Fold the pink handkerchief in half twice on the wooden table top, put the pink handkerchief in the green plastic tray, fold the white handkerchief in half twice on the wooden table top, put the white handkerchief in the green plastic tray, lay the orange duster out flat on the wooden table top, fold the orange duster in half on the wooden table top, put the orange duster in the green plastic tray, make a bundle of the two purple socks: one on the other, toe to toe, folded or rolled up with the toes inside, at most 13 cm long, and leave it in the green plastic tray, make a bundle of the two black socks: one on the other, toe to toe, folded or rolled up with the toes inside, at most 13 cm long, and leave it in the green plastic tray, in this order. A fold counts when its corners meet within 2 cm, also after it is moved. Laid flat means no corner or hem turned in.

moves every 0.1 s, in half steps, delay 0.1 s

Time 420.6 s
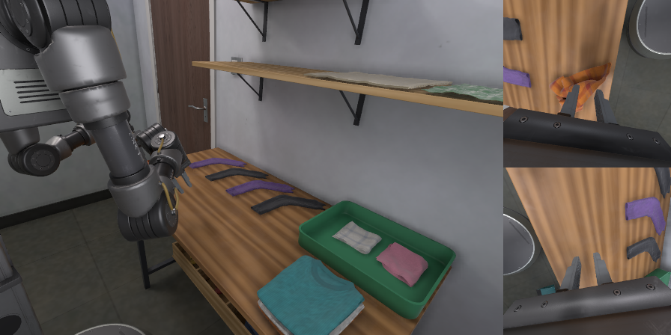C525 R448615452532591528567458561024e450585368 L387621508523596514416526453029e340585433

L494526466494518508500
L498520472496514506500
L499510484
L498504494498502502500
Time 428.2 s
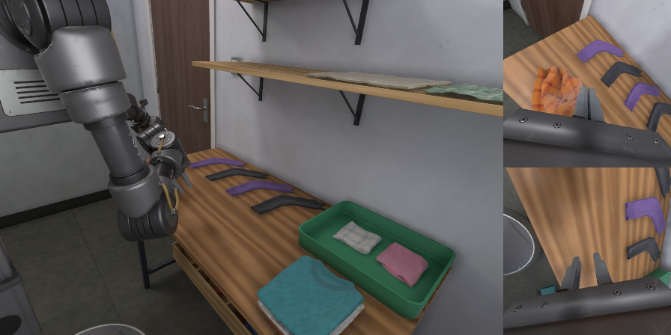C525 R448615452532591528567458561024e450585368 L413592514533573560594480473002e334548512

L510474493490472475500
L510474495490472475500
L510474493490472475500
L510472493490472475500
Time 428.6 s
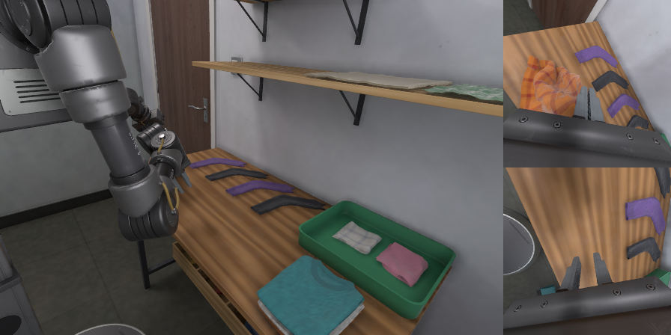C525 R448615452532591528567458561024e450584368 L415587513534571562592462494002e339540516

L510470493490472475500
L510472493487472477500
L510472493489472477500
L510472493490472475500
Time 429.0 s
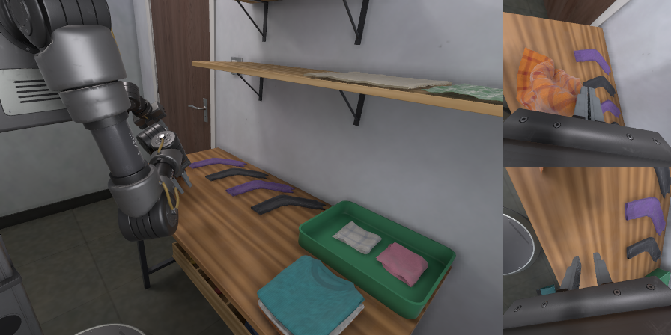C525 R448615452532591528567458561024e450584368 L417581512533570563584448514002e344533519

L510470493490472473500e530464508
L510470493488472473500e530466506
L510468493490474475500e526468506
L511468491490474475500e522472503
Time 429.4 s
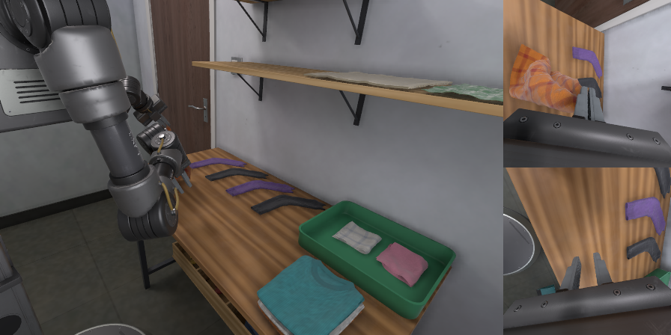C525 R448615452532591528567458561024e450585368 L419575510534569564569435533002e350526520

L511468491490474475500e522472503
L511468491488474473500e522472501
L511468491488474473500
L511466491488474475500
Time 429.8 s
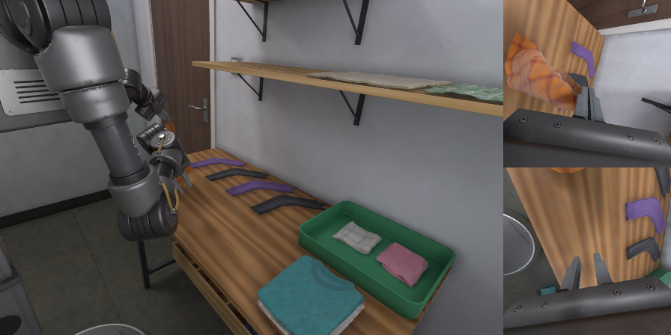C525 R448615452532591528567458561024e450585368 L421569509534568565549428549002e354521521

L511468491489474477500
L506480494493482484500
L502492498
hold
